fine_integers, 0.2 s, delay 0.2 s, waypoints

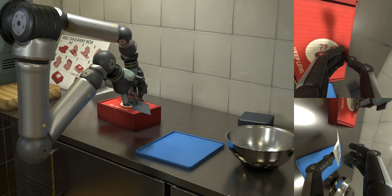R 516 -201 185, 75 6 -66, 65 14 75, 33, tips 0 -26 145, 23 24 147, 0 24 146, -23 24 147. L 740 -7 93, 23 -4 -97, 97 -6 23, 0, tips 0 10 144, 23 -4 145, 0 -5 146, -23 -3 146. Base. Camera -647 -1257 632, 73 63 -28, 65 -76 0
51638,-20104,18519,15713,18578,7749,3275,0,-2647,14492,2303,2390,14672,0,2398,14644,-2303,2396,14659,73952,-694,9270,21553,20116,2038,0,0,971,14379,2303,-393,14540,0,-524,14583,-2303,-315,14585,0,0,0

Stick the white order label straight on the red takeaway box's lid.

51463,-17611,18519,15714,18690,7732,3063,0,-2544,14472,2303,2253,14713,0,2350,14733,-2303,2206,14698,73972,-412,10870,21609,20056,1941,0,0,246,14064,2303,-162,14478,0,-228,14548,-2303,-14,14485,-42,41,4
